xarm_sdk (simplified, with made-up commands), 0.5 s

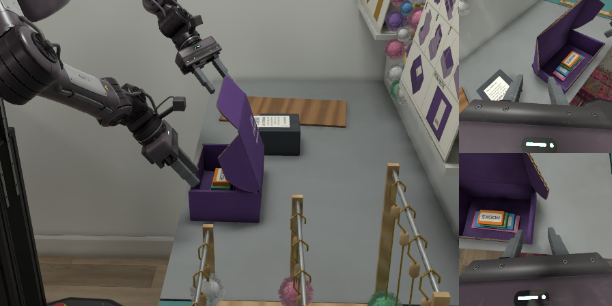R 415 -102 127, 59 10 -80, 18 -98 1, 45. L 436 225 213, 62 -48 -62, -73 -65 -22, 45. Base. Camera 635 -1277 767, -10 89 -44, 99 11 -2
right.set_servo_cartesian([414.8, -101.9, 127.5, 179.2, -36.9, 10.8])
right.set_gripper_position(348)
left.set_servo_cartesian([436.3, 224.6, 213.4, -160.8, -48.8, -62.9])
left.set_gripper_position(350)
base.move(0.0, 0.0, 0.0)

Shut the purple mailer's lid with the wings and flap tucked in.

right.set_servo_cartesian([434.5, -134.1, 187.9, 165.1, -55.3, 48.2])
left.set_servo_cartesian([442.4, 200.3, 196.4, -160.9, -57.5, -54.2])
base.move(0.0, -0.1, 0.0)
